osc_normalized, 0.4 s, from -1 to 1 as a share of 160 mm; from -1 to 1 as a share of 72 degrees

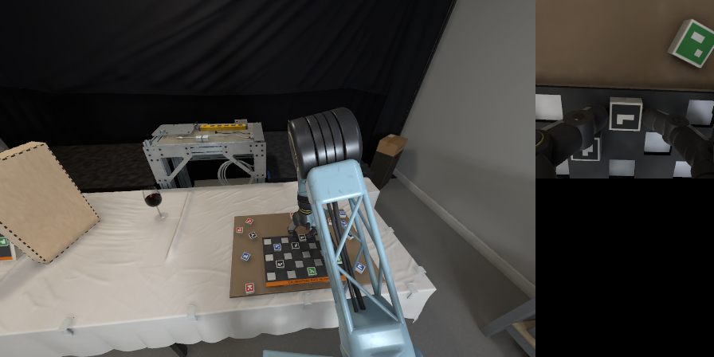R 663 86 790, 0 -1 -100, 17 -99 1, 35, tips 0 -30 175, 30 100 175, 0 28 178, -30 100 173. Base. Head 5 35. Camera 28 210 1583, 81 6 -58, 8 -100 0

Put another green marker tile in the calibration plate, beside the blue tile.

[0.215, -0.181, 0.199, 0.004, 0.000, 0.012, 0.45, 0.000, -0.008, 0.000, 0.000, 0.064, -0.046, 0.000, 0.007, -0.001, 0.000, 0.100, -0.061, 0.000, 0.000, 0.000, 0.000, 0.000]
